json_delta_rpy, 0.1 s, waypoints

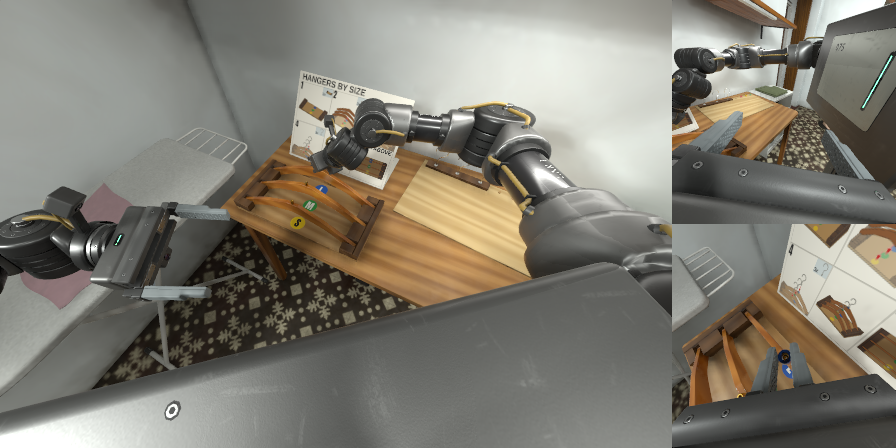R 660 -86 154, 66 24 -71, 34 -94 0, 18. L 299 131 347, -20 -97 -12, -98 21 -6, 110. Base. Camera 118 -15 644, 52 -12 -84, -22 -97 0

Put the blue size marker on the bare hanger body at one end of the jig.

{"right": {"position": {"x": 0.8, "y": 0.4, "z": -10.7}, "rotation": {"roll": 0.0, "pitch": -0.1, "yaw": 0.0}, "grip": 0.00}, "left": {"position": {"x": 0.0, "y": -0.2, "z": 0.3}, "rotation": {"roll": 0.0, "pitch": 0.1, "yaw": 0.0}}}
